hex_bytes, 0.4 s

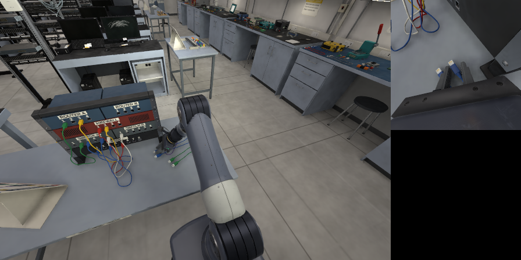R -228 735 564, -70 71 -5, -8 -1 100, 26. Base. Head -20 45. Camera 753, 0 71 71, 100 0 0

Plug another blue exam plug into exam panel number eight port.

8057FD809800800800FCC800800800800800
